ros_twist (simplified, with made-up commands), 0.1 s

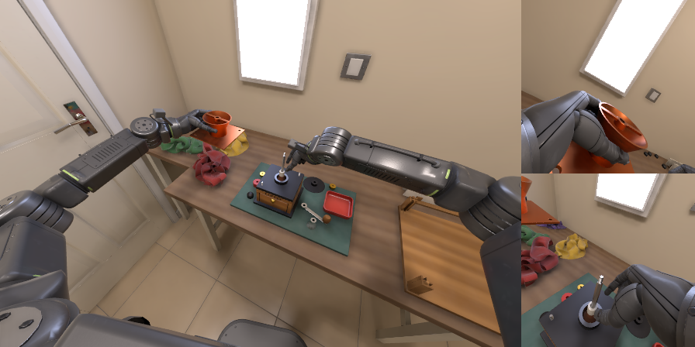R 575 1 187, 0 43 -90, 100 1 0, 15, tips 13 20 104, 13 60 106, 5 36 62, -9 34 55, -18 33 50. L 625 251 291, 15 -96 -23, -98 -12 -15, 64, tips 12 1 105, 17 -82 106, 3 -68 106, -10 -73 102, -24 -87 86. Base. Camera 135 16 574, 70 12 -70, 18 -98 0

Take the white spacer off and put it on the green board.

right_twist: {linear: {x: 0.001, y: 0.019, z: -0.068}, angular: {x: 0.00, y: 0.00, z: 0.00}}
right_gripper: {position: 0.016}
right_thumb: {thumb_x: 0.000, thumb_y: 0.000, thumb_z: 0.000}
right_index: {index_x: 0.000, index_y: 0.000, index_z: 0.000}
right_middle: {middle_x: 0.000, middle_y: 0.000, middle_z: 0.000}
right_ring: {ring_x: 0.000, ring_y: 0.000, ring_z: 0.000}
right_little: {little_x: 0.000, little_y: 0.000, little_z: 0.000}
left_twist: {linear: {x: 0.000, y: 0.000, z: 0.000}, angular: {x: 0.00, y: 0.00, z: 0.00}}
left_gripper: {position: 0.049}
left_thumb: {thumb_x: 0.000, thumb_y: 0.000, thumb_z: 0.000}
left_index: {index_x: 0.000, index_y: 0.000, index_z: 0.000}
left_middle: {middle_x: 0.000, middle_y: 0.000, middle_z: 0.000}
left_ring: {ring_x: 0.000, ring_y: 0.000, ring_z: 0.000}
left_little: {little_x: 0.000, little_y: 0.000, little_z: 0.000}
cmd_vel: {linear: {x: 0.000, y: 0.000}, angular: {z: 0.00}}
